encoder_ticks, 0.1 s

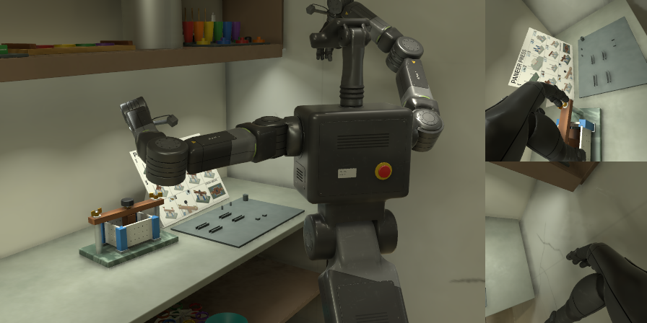R joints 128 14 -83 49 -94 95 -146, 564 -114 1408, 0 0 -100, 100 0 0, 96, tips 15 -12 123, 21 106 124, 4 106 125, -13 107 122, -28 104 102. L joints 96 123 -80 113 112 -73 -32, 228 527 1098, 1 0 -100, -93 37 -1, 80, tips 15 1 124, 24 -94 126, 6 -94 126, -10 -40 66, -21 -39 60. Torso joints 347. Base. Camera -1399 559 1515, 96 -18 -24, -18 -98 -1
3501,2211,1104,2601,973,3133,389,96,15,-12,123,21,106,124,4,106,125,-13,107,122,-28,104,102,3141,3448,1138,3335,3326,1222,1684,80,15,1,124,24,-94,126,6,-94,126,-10,-40,66,-21,-39,60,347,0,0,2048

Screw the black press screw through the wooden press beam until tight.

done
